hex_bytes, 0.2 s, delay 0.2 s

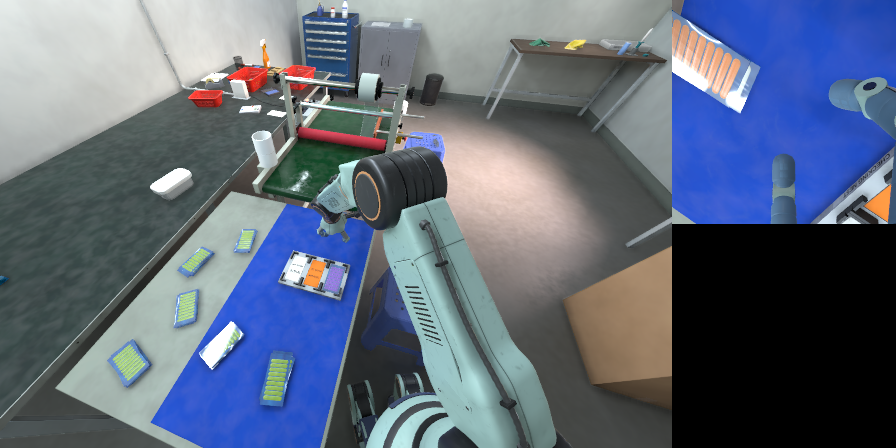R 3 694 542, 11 95 31, -29 33 -90, 114, tips 0 -112 126, 36 21 146, -36 21 146. Base. Head -7 50. Camera 734, 0 77 64, 100 0 0

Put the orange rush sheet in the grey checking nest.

7686379067FF7F87EF324800800800800800800800800800800800800800800
